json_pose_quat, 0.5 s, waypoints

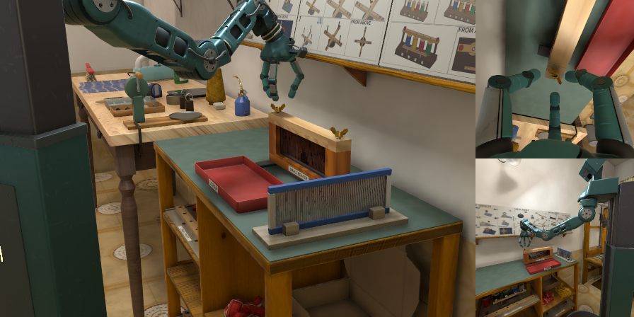R 671 -111 203, 0 0 -100, -63 77 0, 45, tips 0 -36 152, 25 14 152, -25 14 152. Base. Camera -702 -752 481, 83 47 -29, 48 -87 -3
{"arm": {"position": [0.671, -0.111, 0.203], "rotation": [0.001, -0.336, 0.942, 0.000], "gripper": 0.045, "thumb": [0.000, -0.036, 0.152], "index": [0.025, 0.014, 0.152], "middle": [-0.025, 0.014, 0.152]}, "base": [0.000, 0.000, 0.000]}

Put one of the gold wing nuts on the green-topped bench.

{"arm": {"position": [0.671, -0.111, 0.175], "rotation": [0.000, -0.395, 0.919, 0.000], "gripper": 0.028, "thumb": [0.000, -0.020, 0.153], "index": [0.017, 0.009, 0.152], "middle": [-0.017, 0.009, 0.152]}, "base": [0.000, 0.000, -0.001]}
